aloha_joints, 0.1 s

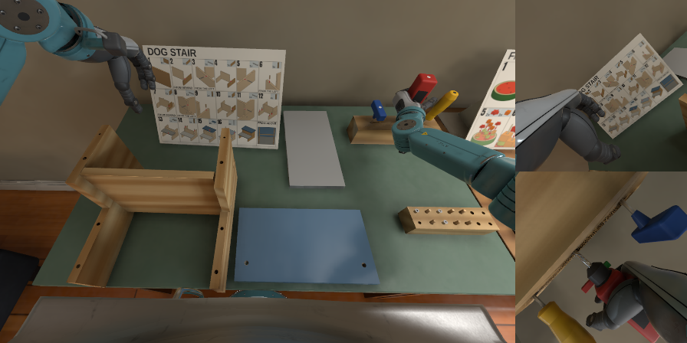R joints 63 41 -79 54 -41 -45 36, 703 -507 955, 46 -89 0, 89 46 1, 6, tips 10 17 125, 20 42 107, 5 34 97. L joints 69 47 -39 121 54 -104 50, 496 239 1103, 0 0 -100, -100 0 0, 59, tips 16 -10 124, 21 -83 125, 4 -83 125. Torso joints 323. Base. Camera 135 1 1366, 56 1 -83, 2 -100 0
[1.199, 0.821, -0.677, 2.104, 0.938, -1.812, 0.870, 0.61, 0.016, -0.010, 0.124, 0.021, -0.083, 0.125, 0.004, -0.083, 0.125, 1.099, 0.713, -1.385, 0.945, -0.711, -0.790, 0.624, 0.07, 0.010, 0.017, 0.125, 0.020, 0.042, 0.107, 0.005, 0.034, 0.097, 0.323, 0.000, 0.000, 0.000]

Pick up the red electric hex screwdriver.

[1.198, 0.822, -0.677, 2.106, 0.938, -1.812, 0.871, 0.61, 0.015, -0.010, 0.124, 0.021, -0.083, 0.126, 0.004, -0.084, 0.126, 1.136, 0.784, -1.364, 1.073, -0.610, -0.797, 0.491, 0.00, 0.011, 0.045, 0.122, 0.019, 0.033, 0.101, 0.005, 0.029, 0.092, 0.323, 0.000, 0.000, 0.000]
